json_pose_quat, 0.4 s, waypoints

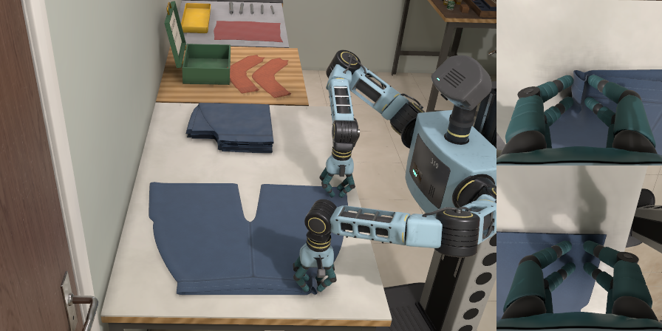R 331 -145 814, 0 0 -100, -98 21 0, 15, tips 19 -18 129, 19 13 128, -19 14 128, -19 -14 128. L 529 227 815, 0 0 -100, 98 -21 0, 19, tips 19 20 129, 19 -16 128, -19 -16 128, -19 16 128. Base. Camera 966 1231 1914, -20 -80 -56, -97 22 3
{"right": {"position": [0.331, -0.145, 0.814], "rotation": [0.002, 0.627, -0.779, 0.000], "gripper": 0.015, "thumb": [0.019, -0.018, 0.129], "index": [0.019, 0.013, 0.128], "middle": [-0.019, 0.014, 0.128], "ring": [-0.019, -0.014, 0.128]}, "left": {"position": [0.529, 0.227, 0.815], "rotation": [0.000, -0.777, -0.629, 0.002], "gripper": 0.019, "thumb": [0.019, 0.020, 0.129], "index": [0.019, -0.016, 0.128], "middle": [-0.019, -0.016, 0.128], "ring": [-0.019, 0.016, 0.128]}, "base": [0.000, 0.000, 0.000]}

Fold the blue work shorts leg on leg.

{"right": {"position": [0.337, -0.146, 0.814], "rotation": [0.001, 0.624, -0.781, 0.001], "gripper": 0.039, "thumb": [0.019, -0.028, 0.131], "index": [0.019, 0.028, 0.131], "middle": [-0.019, 0.028, 0.131], "ring": [-0.019, -0.028, 0.131]}, "left": {"position": [0.535, 0.226, 0.813], "gripper": 0.032, "thumb": [0.019, 0.024, 0.131], "index": [0.019, -0.021, 0.131], "middle": [-0.019, -0.021, 0.130], "ring": [-0.019, 0.021, 0.130]}}
